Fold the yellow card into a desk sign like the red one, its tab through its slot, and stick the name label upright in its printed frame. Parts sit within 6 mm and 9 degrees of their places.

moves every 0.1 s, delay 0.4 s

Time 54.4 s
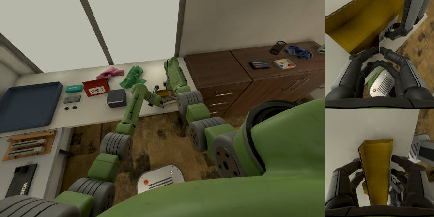C559 R516680387504598483519482403051t518465646i518533646m482534646r482466646e530608323 L500678368549584523579469447000t518505647i518494647m482496646r482506646e458617277 E482558

Lt500506500i500494500m500494500r500505500
Lt500508500i500491499m500492500r500507500
Li500491499
Li500493499m500495500
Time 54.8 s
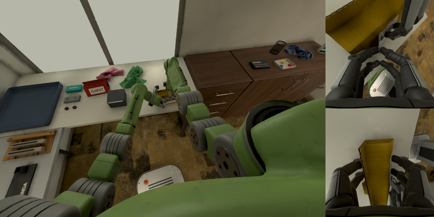C559 R516680387504598483519482403051t518466646i518533646m482534646r482466646e530608323 L500678368549584523579469447000t518507647i518492647m482493647r482508647e458617277 E482558

Li500494499
R500499498 Li500495500r500501500
hold
Li500496501
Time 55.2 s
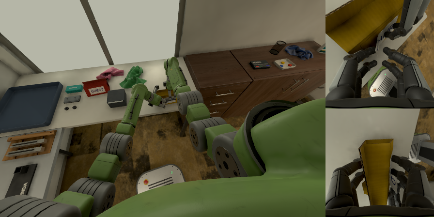C559 R516680387504598483519482403051t518466646i518533646m482534646r482466646e530608323 L500678368549584523579469447014t518515647i518485646m482486646r482515646e458617277 E482558

hold
Li500496502
hold
Li500497502
L499499498
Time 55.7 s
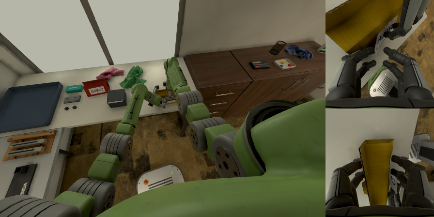C559 R516680387504598483518482403051t519466646i518533646m482534646r482466646e530608323 L500678368549584523579469447016t518515647i518483645m482484646r482516647e458617277 E482558

hold
hold
Li500498501
L499499498
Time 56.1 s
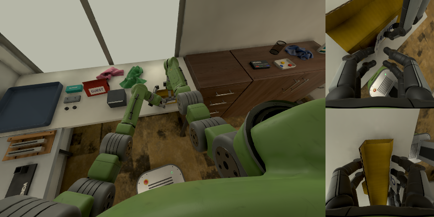C559 R516680387504598483518482403051t519466646i518533646m482534646r482466646e530608322 L500678368549584523579469447017t518515647i518483647m482484646r482516647e458617277 E482558

L498498494i500499501
L495496491
L492495489i500502499
L488494489
